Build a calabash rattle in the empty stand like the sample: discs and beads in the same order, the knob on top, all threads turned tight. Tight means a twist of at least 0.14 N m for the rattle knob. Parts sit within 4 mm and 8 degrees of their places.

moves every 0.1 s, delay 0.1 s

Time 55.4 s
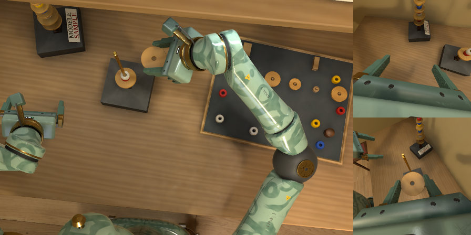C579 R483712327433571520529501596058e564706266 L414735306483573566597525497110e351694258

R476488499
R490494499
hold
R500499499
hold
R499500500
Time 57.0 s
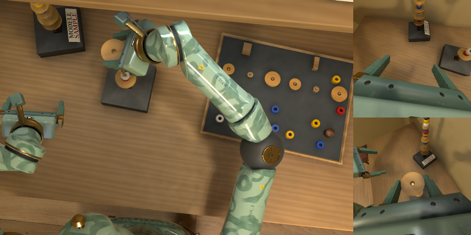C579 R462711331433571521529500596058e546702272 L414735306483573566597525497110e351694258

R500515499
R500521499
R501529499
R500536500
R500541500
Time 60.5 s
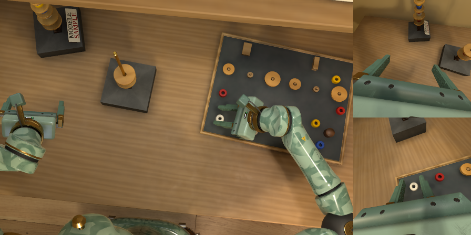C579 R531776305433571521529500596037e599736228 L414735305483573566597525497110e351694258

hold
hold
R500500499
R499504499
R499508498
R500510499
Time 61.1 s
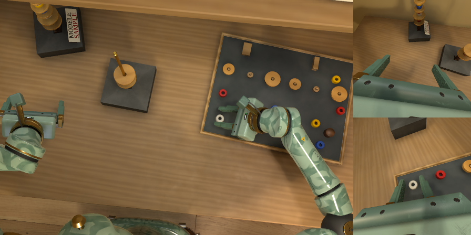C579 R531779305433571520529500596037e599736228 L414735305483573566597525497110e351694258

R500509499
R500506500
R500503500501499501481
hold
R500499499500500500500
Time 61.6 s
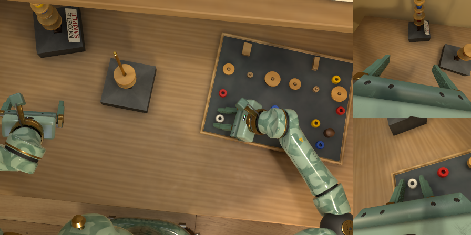C579 R531783305432571520529500596035e598738228 L414735305483573566597525497110e351694258

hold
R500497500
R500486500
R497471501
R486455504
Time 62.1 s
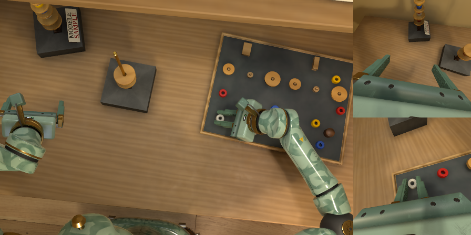C579 R531781305432571520529500596022e599737228 L414735306483573566597525497110e351694258

R473445509e493483522
R463444514e487481532
R457447516
R454448517
R453448517
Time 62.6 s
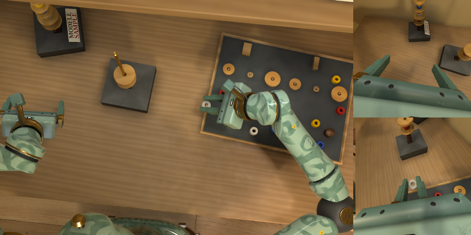C579 R516754311433571520529500596021e593729240 L414735306483573566597525497110e351694258

R453449517
R454449517
R454449517
R454449517
R457452516
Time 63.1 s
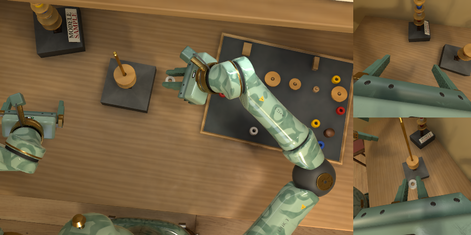C579 R492727320433571520529501596021e575715260 L414735305483573566597525497110e351694258

R461456514
R472468510
R483480506
R493491503
hold
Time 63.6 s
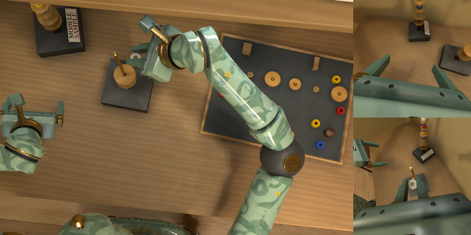C579 R474708327433571520529500596021e556702269 L414735305483573566597525497110e351694258

hold
hold
hold
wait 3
R492500502
R483500504
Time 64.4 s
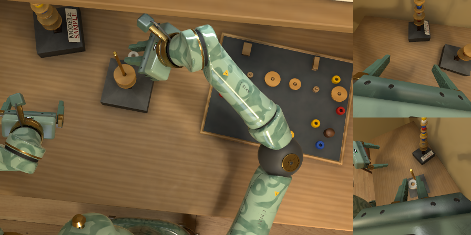C579 R473708327432571520529500596021e555702269 L414735305483573566597525497110e351694258

R477500506
R477499506
R482499505
R489500503
R495503501
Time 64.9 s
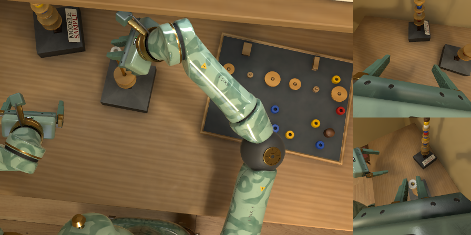C579 R463708330433571520529500596021e546700272 L414735305483573566597525497110e351694258

R499505499
R500507499
R500509499
R500514499
R500520499
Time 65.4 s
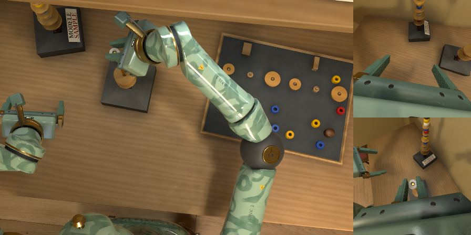C579 R462712330432571520529500596021e546702272 L414735305483573566597525497110e351694258

R501528500
R501534500
R500540499
R500543499
R500545499
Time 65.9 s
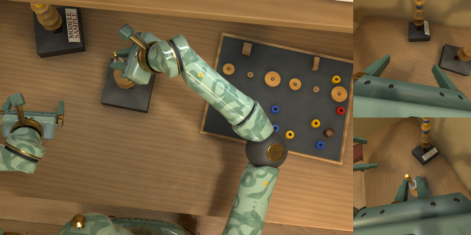C579 R462729330432571520529500596021e551712273 L414735305483573566597525497110e351694258

R500543499
R500536499
R500527500
R500518499
R500511499
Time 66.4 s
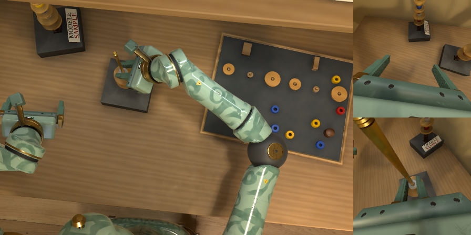C579 R462749330432571520529500596021e554724273 L414735305483573566597525497110e351694258

R501507499
R501504500
hold
hold
hold
hold
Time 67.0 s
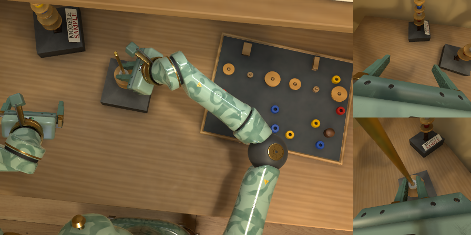C579 R462750330432570521529500596021e555726273 L414735305483573566597525497110e351694258

R500500500500500500500
hold
hold
hold
R500499500
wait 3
R500500499500500500515
hold
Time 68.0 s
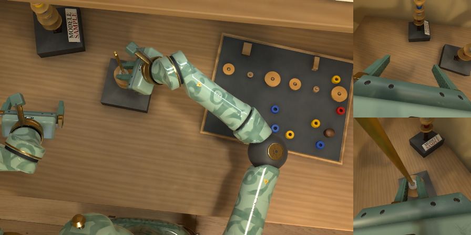C579 R462750330432570520529500596021e554726273 L414735305483573566597525497110e351694258

hold
hold
R503498499
R514497495500500499500
R529496492
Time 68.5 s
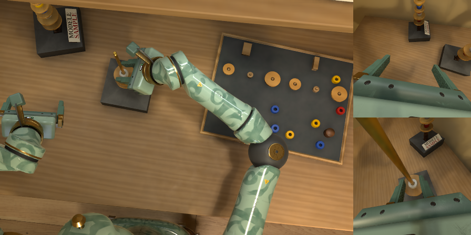C579 R463750330432570520529500596036e555726273 L414735306483573566597525497110e351694258

R546499490
R559504490
R565513493
R566522495
R565526497
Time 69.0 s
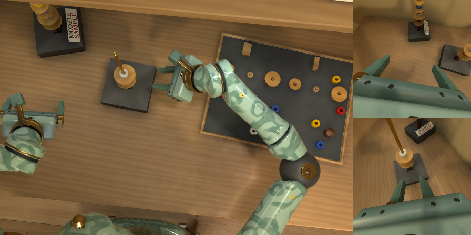C579 R491753326432571521529500596036e573728263 L414735305483573566597525497110e351694258

R565526498499500499500
R565525498
R563527497
R554532497
R542534498
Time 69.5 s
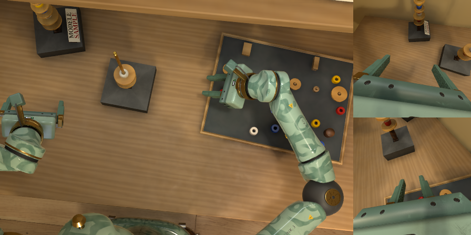C579 R525767325433571520529500596036e588734247 L414735305483573566597525497110e351694258

R524529499
R509521500
R502511500
hold
hold
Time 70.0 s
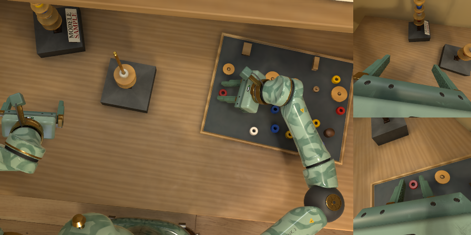C579 R534779325433571520529500596036e590739243 L414735305483573566597525497110e351694258

hold
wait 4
R499502500
R499505499501501500500
R500507499
R500506499
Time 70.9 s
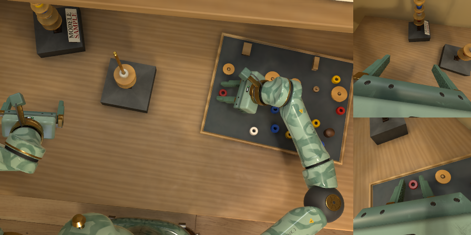C579 R533781325433571521530500595036e590739243 L414735306483573566597525497110e351694258

R500504500
R500502500500500500482
hold
hold
hold
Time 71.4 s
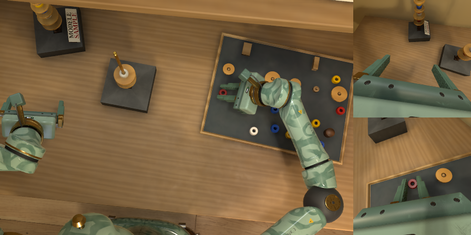C579 R533782325433571521530500595024e590740243 L414735305483573566597525497110e351694258

R500497499
R499486499500500500493
R497471499500500500504
R486455500
R473445501
R461444501
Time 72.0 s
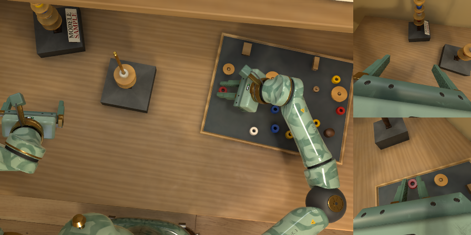C579 R531771325433571521530500595024e591736244 L414735305483573566597525497110e351694258

R454447501e486477520
R452449501e482476523
R451448501500499501500e478475524
R451448501
R451448501
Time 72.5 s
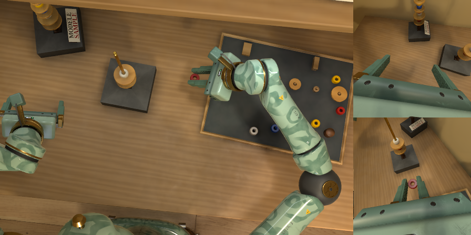C579 R508743326433571521529500596024e582724255 L414735305483573566597525497110e351694258

R452449501
R452449501
R455452501
R459457500
R470468500
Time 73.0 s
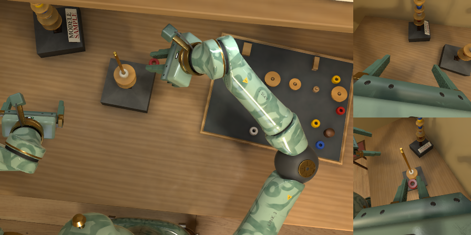C579 R483717327433571520529500596024e564708266 L414735306483573566597525497110e351694258

R482480500
R492490500
hold
hold
hold
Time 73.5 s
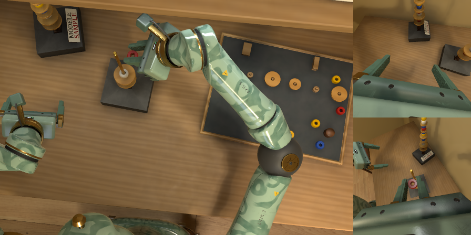C579 R473707327433571520529500596024e555701269 L414735305483573566597525497110e351694258

hold
hold
R501500499
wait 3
R491500502
R482500505
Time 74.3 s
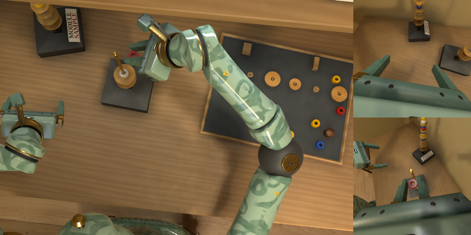C579 R474707327433571520529500596024e555701269 L414735305483573566597525497110e351694258

R477500506
R478500506
R483500504
R489500502
R495502501
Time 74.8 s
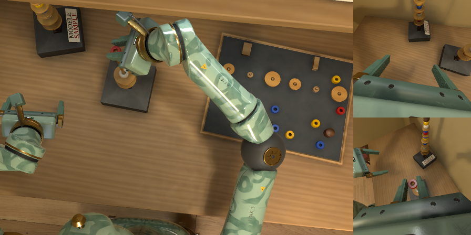C579 R463708330433571520529500596024e546700272 L414735305483573566597525497110e351694258

R499505500
R500508500
R501511499
R500517499
R500524499
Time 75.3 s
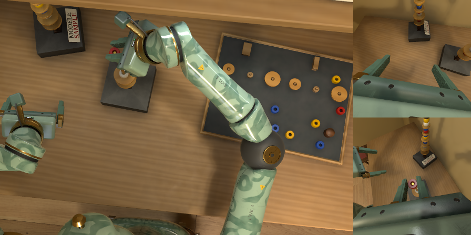C579 R462712330433571521529500596024e546702272 L414735305483573566597525497110e351694258

R500534500
R501541500
R500548499
R500550499
R500543499
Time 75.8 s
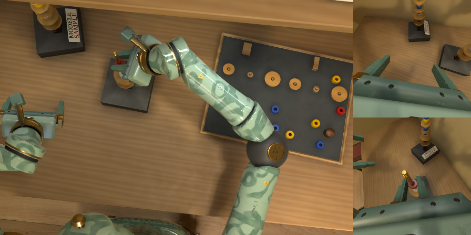C579 R462733330433571520529500596024e552714273 L414735305483573566597525497110e351694258

R501532499
R500521499
R500514499
R500508499
R500504499
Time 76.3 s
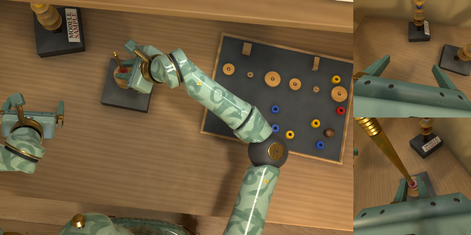C579 R462747330432571520529500596024e554723273 L414735305483573566597525497110e351694258

R500501500
hold
hold
R500500499500500500535
hold
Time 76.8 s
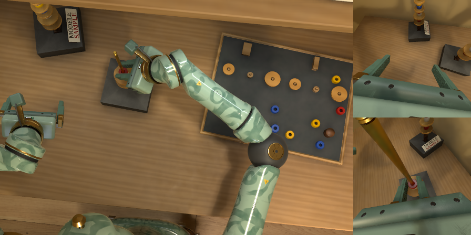C579 R462748330432571520529500596024e554724273 L414735305483573566597525497110e351694258

hold
hold
R502498499
R512495496
R524493493
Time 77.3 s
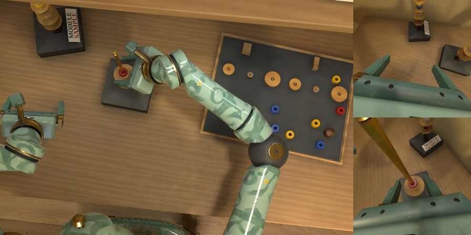C579 R463748330432571520529500596059e554724273 L414735306483573566597525497110e351694258

R541493491
R555496492500501500500
R563505497
R564512503500502500500
R564516505500502500500
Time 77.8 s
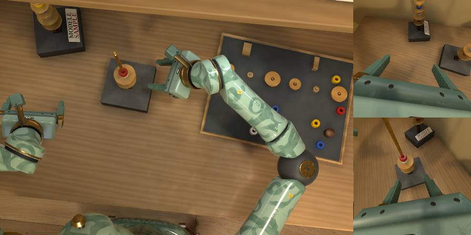C579 R489747327433571522531500595059e571725264 L414735305483573566597525497110e351694258

R564516506500503499500
R564517505499503499500
R564516506500503500500
R563516506500503500500
R563516506500503500500
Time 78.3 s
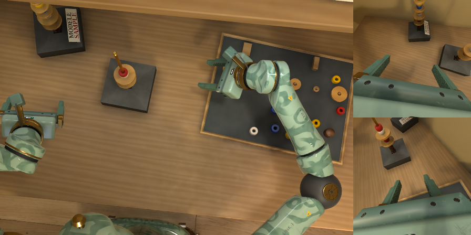C579 R523756331434570526536500593059e585730251 L414735305483573566597525497110e351694258

R563516506500503499500
R564516506500503499500
R563517505500503499500
R561518505500503500500
R552523505
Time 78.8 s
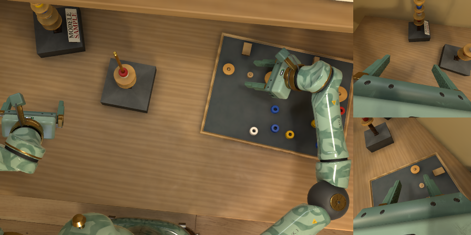C579 R557765334435571529541500591059e590732245 L414735305483573566597525497110e351694258

R541528504
R524526503
R509520501
R501510500
R499503500
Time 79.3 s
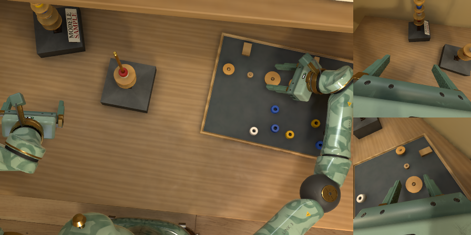C579 R572777335435570530541500591059e587735249 L414735305483573566597525497110e351694258

hold
hold
hold
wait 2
R499498500
hold
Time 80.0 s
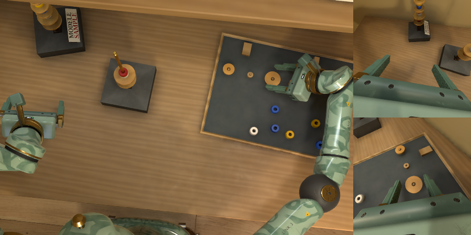C579 R571778335436571530542500591059e587735249 L414735305483573566597525497110e351694258

hold
hold
R500504500
R500509500
R500510500499500500500
R501508499
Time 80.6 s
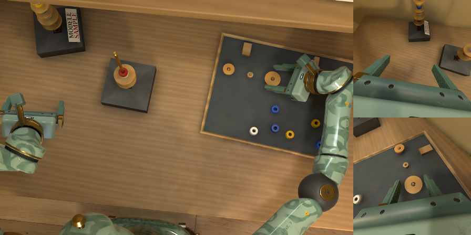C579 R571780336436571529541500591059e586736250 L414735305483573566597525497110e351694258

R501505499
R500503500500500499482
hold
hold
hold
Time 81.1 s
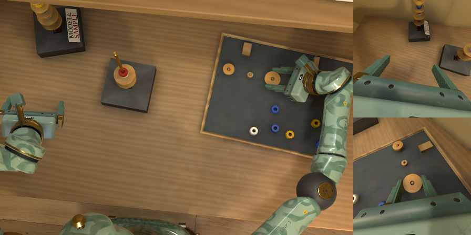C579 R572782336436571529542500591046e585737250 L414735305483573566597525497110e351694258

R499498499500500500493
R499486499500500500504
R497471499
R484458498
R468453496500499501500
R453455495500498501500
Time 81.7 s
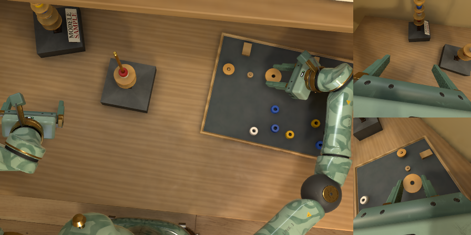C579 R569772335436572529542500591046e588733248 L414735305483573566597525497110e351694258

R445459494500497500500
R441461494500497500500e498486503
R440462494501497501500e495485507
R440462494501497501500
R441462494500496501500
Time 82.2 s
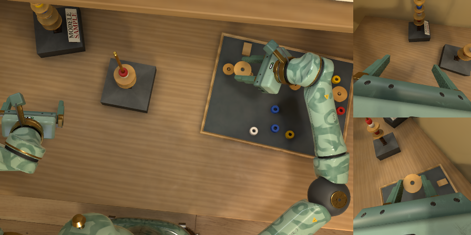C579 R541750333435572527538500593046e588725248 L414735305483573566597525497110e351694258

R441462494500496501500
R441462493500497500500
R441462494500497500500
R441461494500497501500
R441462494500498501500
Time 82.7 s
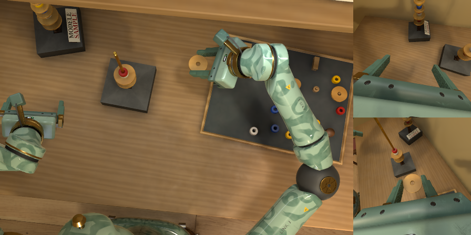C579 R509730330434572522532500595046e578717258 L414735305483573566597525497110e351694258

R442462494501498500500
R446464494
R451468495
R464476496500500501500
R478485497
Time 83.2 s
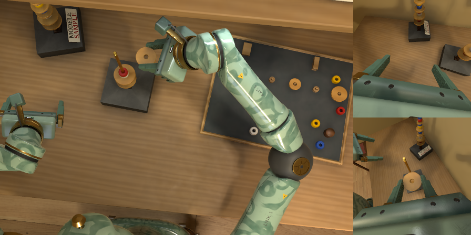C579 R480711327433572520529500596044e560704268 L414735305483573566597525497110e351694258

R491493498
R498497499
hold
hold
hold
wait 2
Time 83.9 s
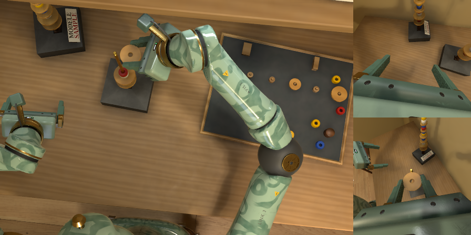C579 R474707327433571520529500596044e555702269 L414735305483573566597525497110e351694258

R501500499
hold
R500500499
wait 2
R492499502
R484500504
R480501506
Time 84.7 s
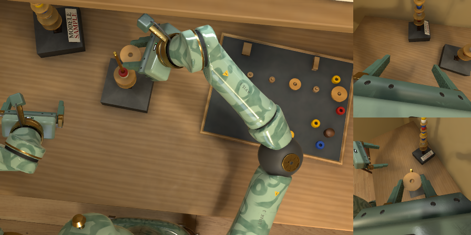C579 R473708327433571520529500596044e555702269 L414735305483573566597525497110e351694258

R480502506
R485503504
R490505502
R496505501
R499505500
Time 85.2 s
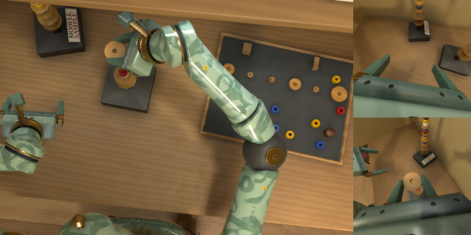C579 R464710330433571520529500596044e547702272 L414735305483573566597525497110e351694258

R500507499
R500511499
R501516499
R501522499
R500530499
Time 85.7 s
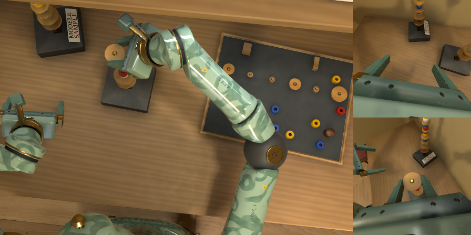C579 R464715330433571520529500596044e549705272 L414735305483573566597525497110e351694258

R500538500
R500544500
R500546499
R500539499
R500529499
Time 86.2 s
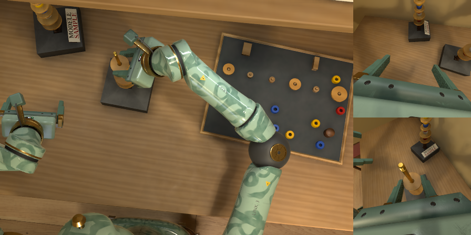C579 R464736330433571520529500596044e554717273 L414735306483573566597525497110e351694258

R500520500
R500513499
R501507499
R501504499
hold
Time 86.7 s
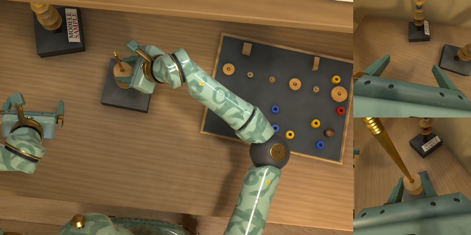C579 R464746330433571520529500596044e555724273 L414735305483573566597525497110e351694258

hold
hold
R500499500500500500512
hold
hold
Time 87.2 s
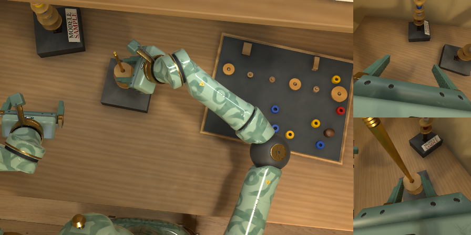C579 R464747330432571520529500596052e555724273 L414735305483573566597525497110e351694258

hold
R506497497
R517494494
R533493490500500500481
R549495487
